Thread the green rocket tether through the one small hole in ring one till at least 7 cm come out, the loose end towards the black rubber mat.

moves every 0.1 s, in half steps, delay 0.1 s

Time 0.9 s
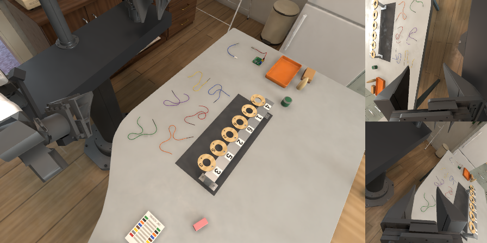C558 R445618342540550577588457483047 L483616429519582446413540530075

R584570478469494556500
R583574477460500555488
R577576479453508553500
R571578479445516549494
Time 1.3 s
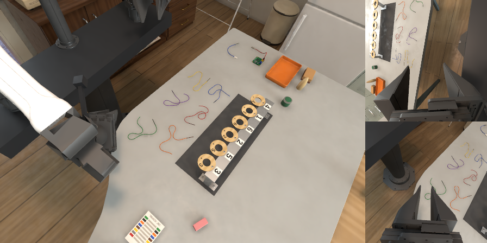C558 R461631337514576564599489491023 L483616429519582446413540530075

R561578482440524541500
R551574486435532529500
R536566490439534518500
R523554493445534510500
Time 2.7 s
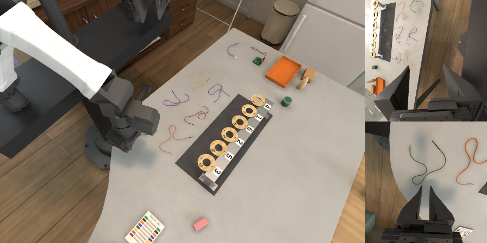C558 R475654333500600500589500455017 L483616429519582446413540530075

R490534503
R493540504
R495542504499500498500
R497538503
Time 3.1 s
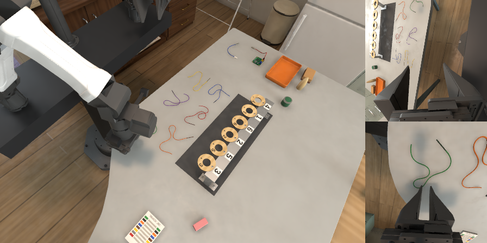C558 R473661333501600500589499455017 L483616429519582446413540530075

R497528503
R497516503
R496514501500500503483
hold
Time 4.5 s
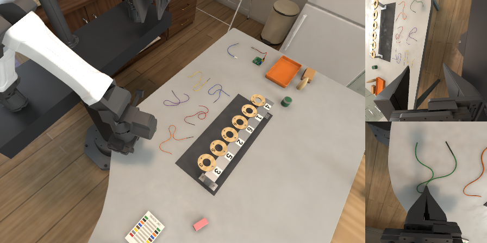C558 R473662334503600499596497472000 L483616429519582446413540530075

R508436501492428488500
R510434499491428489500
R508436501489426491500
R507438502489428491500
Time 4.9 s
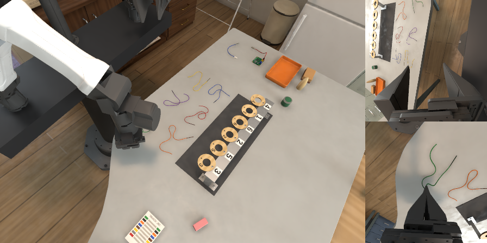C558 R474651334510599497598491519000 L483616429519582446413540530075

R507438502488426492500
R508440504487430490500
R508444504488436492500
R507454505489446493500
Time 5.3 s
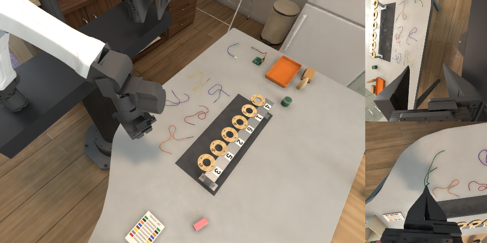C558 R475639334518598496572490568000 L483616429519582446413540530075

R505466503490462495500
R503478503493476495500
R501486502497488497500
hold
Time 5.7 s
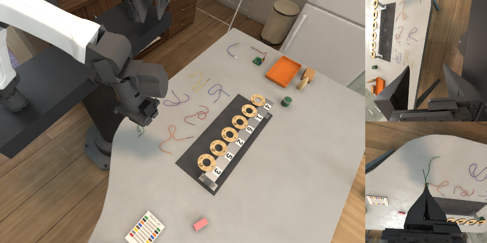C558 R476634335521598495554492584000 L483616429519582446413540530075

hold
hold
hold
hold
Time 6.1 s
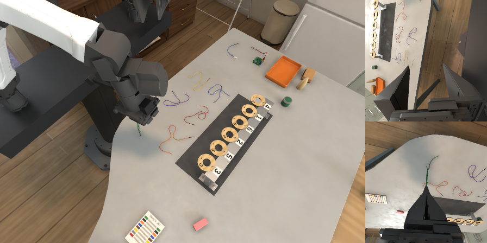C558 R476634335521598495554492584000 L483616429519582446413540530075

R503494503499498498500
hold
R501490502499494498500
R503488500497490497500
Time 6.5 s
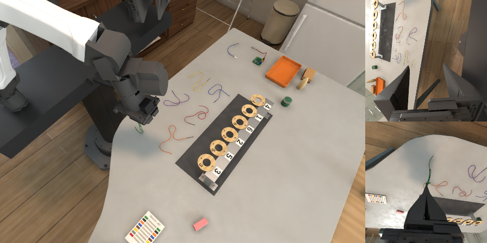C558 R476634335521598495553493584000 L483616429519582446413540530075

R504484502495484497500
R507478505493478495500
R511470507490468495500
R514464507486458493500
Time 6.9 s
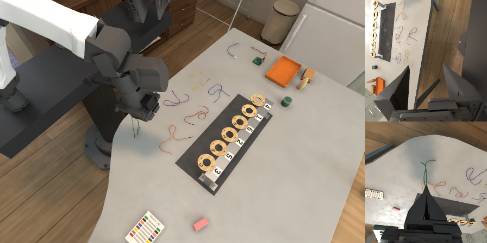C558 R476632335523597495544495589000 L483616429519582446413540530075

R516458507484450490500
R519456510481444490500
R523456512478438490500
R530454514474434488500
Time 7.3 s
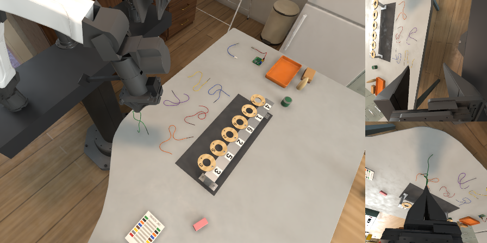C558 R480624337530595493508505600000 L483616429519582446413540530075

R534456516473436486500
R541456520473436484500
R548458522470438481500
R555460524469438479500
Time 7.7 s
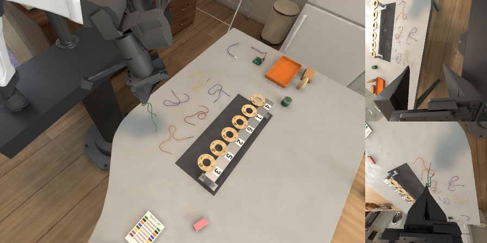C558 R485618340540592492471521593000 L483616429519582446413540530075

R561466529466440476500
R568472531465442474500
R577476535464444473500
R585478535464446470500
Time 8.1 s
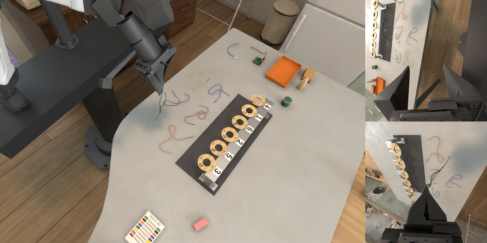C558 R497612345556583492442546567000 L483616429519582446413540530075

R595484538464448467500
R599494539466452466500
R605502540466456463500
R606506538468460462500
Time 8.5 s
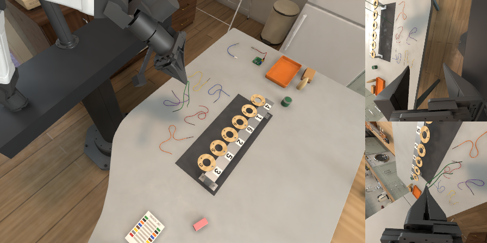C558 R515607352575566497438572531000 L483616429519582446413540530075

R609506536470464462500
R611506535473466462500
R611506532476470463500
R604506530480474464500
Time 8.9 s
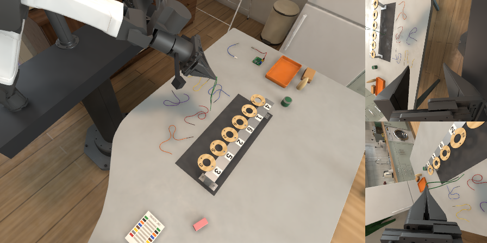C558 R540608359590542507458591497000 L483616429519582446413540530075

R591508517484480469500
R579510509488484473500
R564512501490488479500
R551512498494490484500
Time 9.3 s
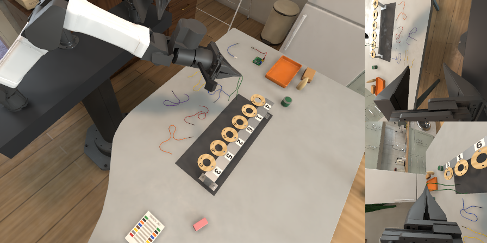C558 R557609362596524516479596483000 L483616429519582446413540530075

R537512497497494490500
R526510499498496494500
R513508500
R507506499
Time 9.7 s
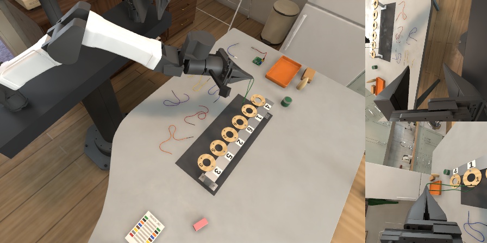C558 R563610362597518519486597480000 L483616429519582446413540530075

hold
hold
hold
hold
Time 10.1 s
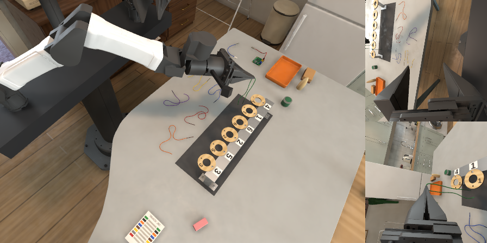C558 R564610362597517519487597480000 L483616429519582446413540530075

hold
hold
hold
hold
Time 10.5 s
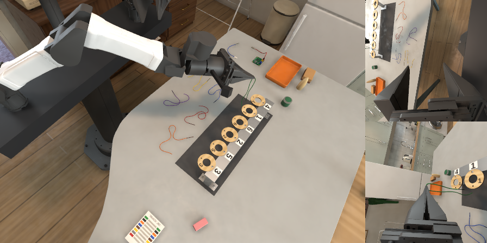C558 R564609362597517519487597480000 L483616429519582446413540530075

hold
hold
hold
hold
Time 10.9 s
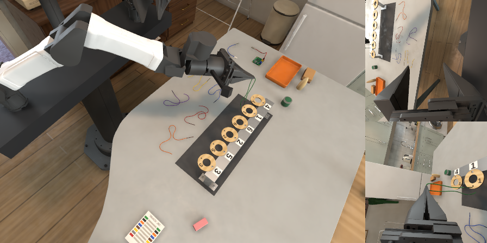C558 R564609362597517519487597480000 L483616429519582446413540530075

hold
hold
hold
hold
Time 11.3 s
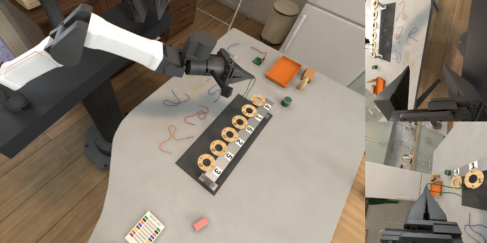C558 R564609362597517519487597480000 L483616429519582446413540530075

hold
hold
hold
hold
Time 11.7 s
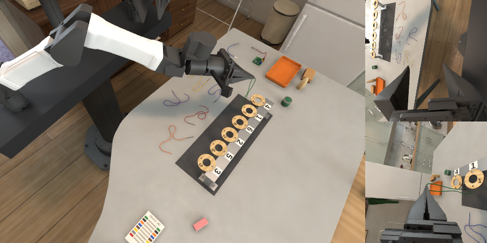C558 R564609362597517519487597480000 L483616429519582446413540530075

hold
hold
hold
hold
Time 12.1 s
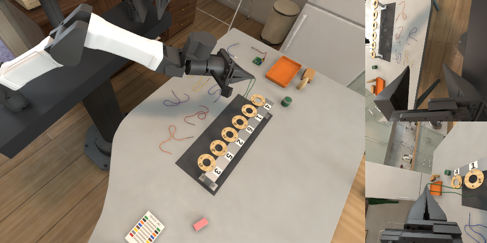C558 R564609362597517519487597480000 L483616429519582446413540530075

hold
hold
hold
hold
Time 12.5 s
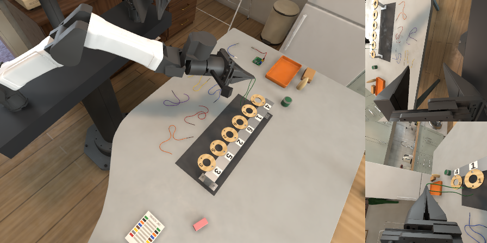C558 R564609362597517519487597480000 L483616429519582446413540530075

hold
hold
hold
hold
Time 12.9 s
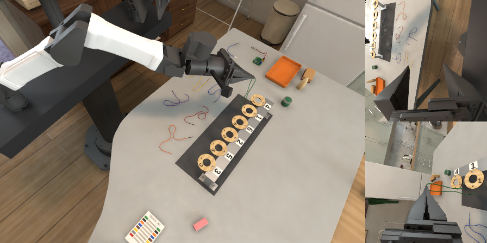C558 R564609362597517519487597480000 L483616429519582446413540530075

hold
hold
hold
hold
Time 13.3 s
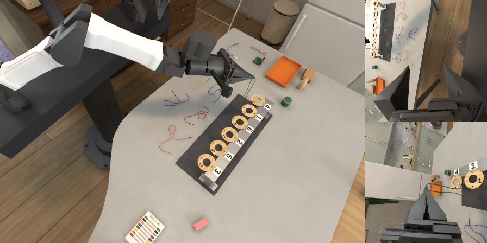C558 R564609362597517519487597480000 L483616429519582446413540530075

hold
hold
hold
hold
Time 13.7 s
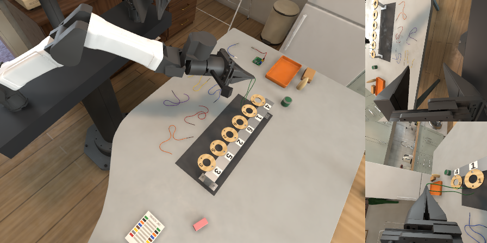C558 R564609362597517519487597480000 L483616429519582446413540530075

hold
hold
hold
hold
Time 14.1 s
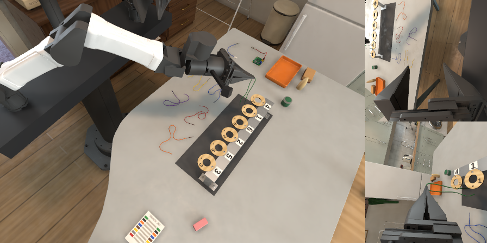C558 R564609362597517519487597480000 L483616429519582446413540530075

hold
hold
hold
hold
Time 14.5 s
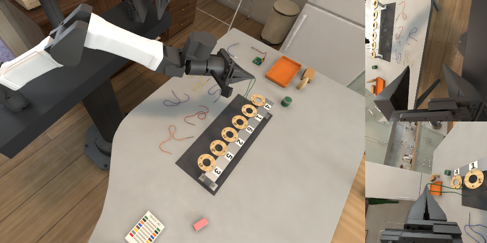C558 R564609362597517519487597480000 L483616429519582446413540530075

hold
hold
hold
hold
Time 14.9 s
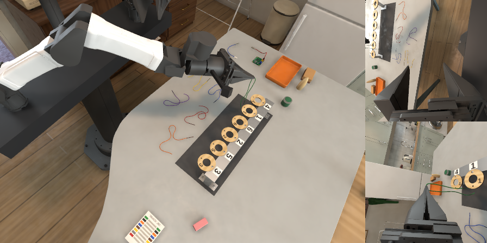C558 R564609362597517519487597480000 L483616429519582446413540530075

hold
hold
hold
hold
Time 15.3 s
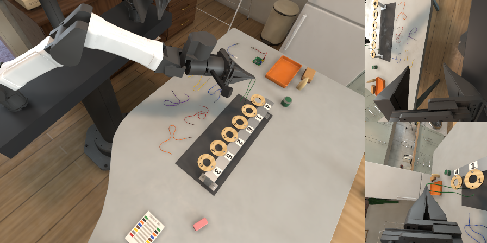C558 R564609362597517519487597480000 L483616429519582446413540530075

hold
hold
hold
hold
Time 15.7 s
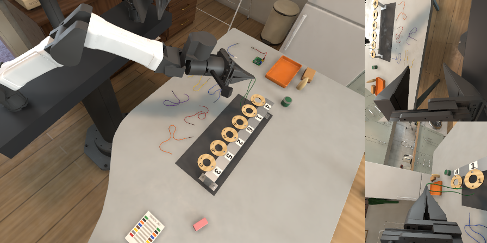C558 R564609362597517519487597480000 L483616429519582446413540530075

hold
hold
hold
hold
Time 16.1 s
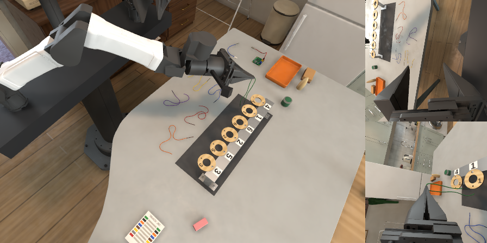C558 R564609362597517519487597480000 L483616429519582446413540530075

hold
hold
hold
hold
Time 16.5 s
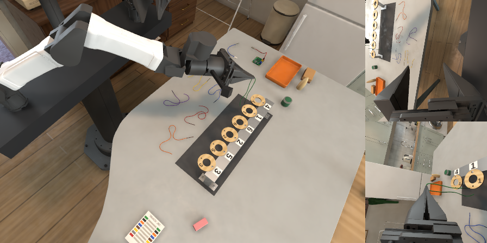C558 R564609362597517519487597480000 L483616429519582446413540530075

hold
hold
hold
hold
hold
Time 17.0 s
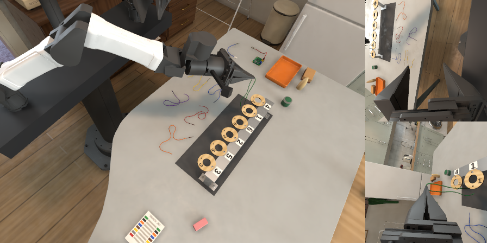C558 R564609362597517519487597480000 L483616429519582446413540530075

hold
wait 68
R502508499
R503508500
R503508497500502500500
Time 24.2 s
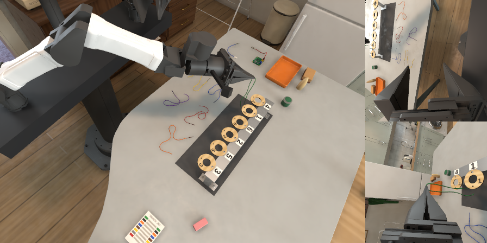C558 R564610362597517519487597480000 L483616429519582446413540530075

hold
R504506492
R505504493500502500500
R505504496499504498500
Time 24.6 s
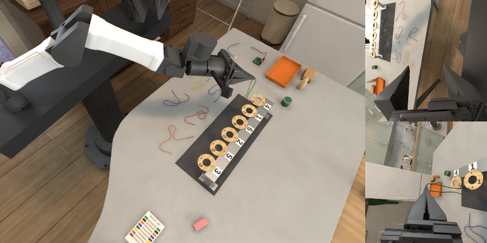C558 R564610362597517518487597480000 L483616429519582446413540530075

R504506492
R502506490500504500500
R503504497500502500500
hold
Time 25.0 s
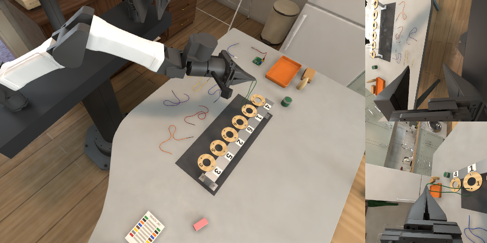C558 R564610361597516516487597480000 L483616429519582446413540530075

hold
hold
hold
hold
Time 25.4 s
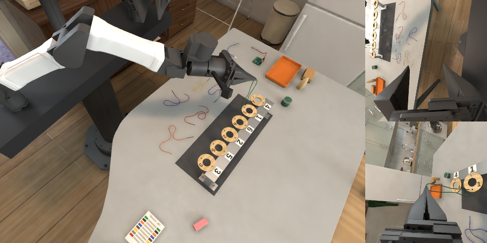C558 R565610360597516516488597480000 L483616429519582446413540530075

R502508499498502501500
hold
hold
hold
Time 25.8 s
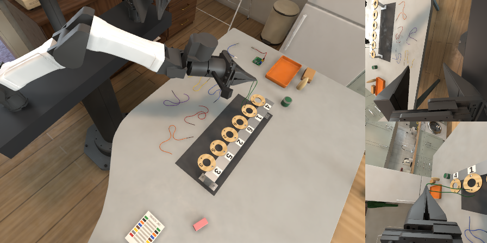C558 R565610360598516515487597479000 L483616429519582446413540530075

hold
hold
hold
hold
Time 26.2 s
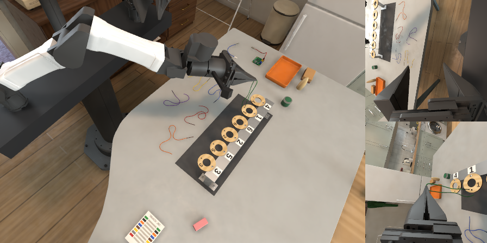C558 R565610360598516515488597479000 L483616429519582446413540530075

hold
hold
hold
hold
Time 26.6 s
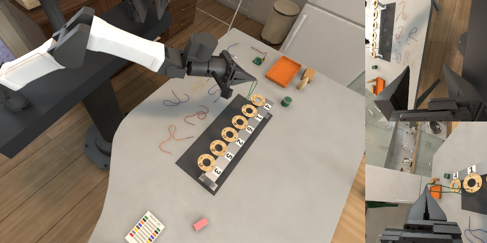C558 R565610360598516515488597479000 L483616429519582446413540530075

hold
hold
hold
hold
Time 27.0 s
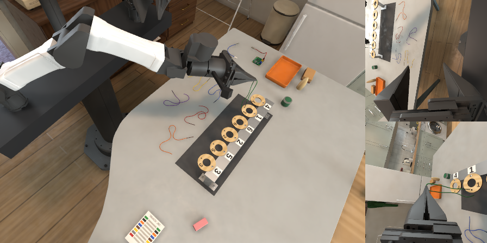C558 R565610360598516515488597479000 L483616429519582446413540530075

hold
hold
hold
hold
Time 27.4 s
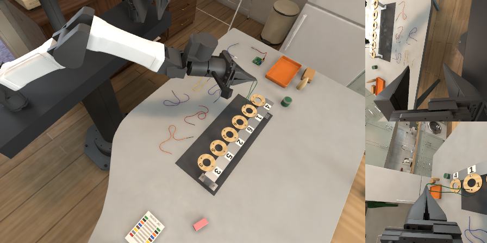C558 R565610360598516515488597479000 L483616429519582446413540530075

hold
hold
hold
hold
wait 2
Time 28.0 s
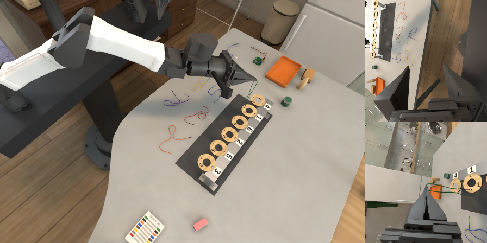C558 R565610360598516515488597479000 L483616429519582446413540530075

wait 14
R500510500
R501514502500498503500
R500516500
R500516506
hold
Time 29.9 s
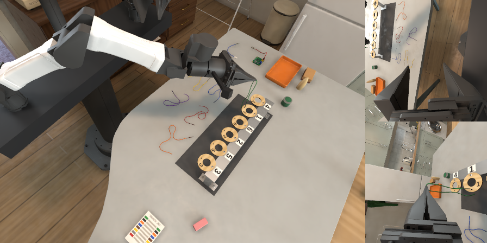C558 R565610361597516516487597479000 L483616429519582446413540530075

R502516499500500503500
R500516500
R500518497
R501518502
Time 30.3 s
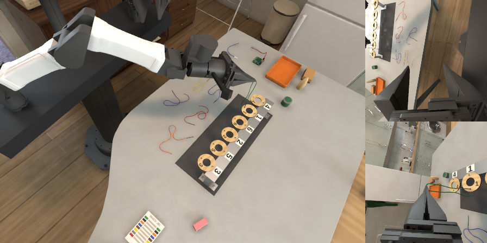C558 R565611360597517516487597480000 L483616429519582446413540530075

R501518504500500503500
R500516503
R500514497500500503500
R502516499
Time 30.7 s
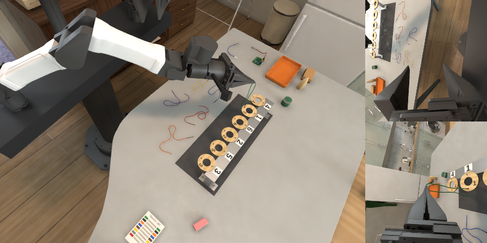C558 R565613361597517516486597479000 L483616429519582446413540530075

R501516504
hold
R501510502
hold
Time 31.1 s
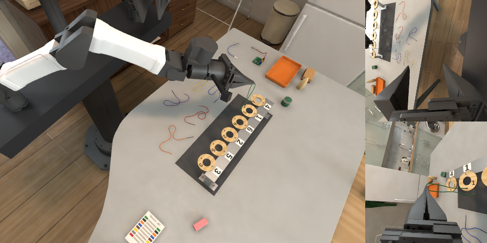C558 R565614361597518516486597479000 L483616429519582446413540530075

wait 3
R500512500
R500516500
R500528503
R500538500
